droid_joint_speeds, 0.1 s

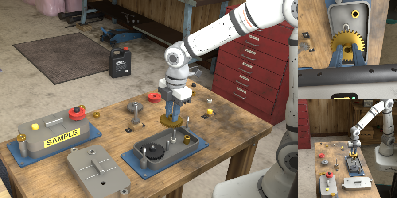R joints -35 8 122 0 50 110, 393 229 138, 1 0 -100, -97 -25 -1, 21. Torso joints 491. Base. Camera -397 703 746, 77 -38 -51, -40 -91 6

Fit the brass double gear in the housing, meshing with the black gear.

[-0.14, 0.16, 0.19, 0.00, -0.34, 0.14, 1.00, 0.000, 0.000, 0.000, 0.00]
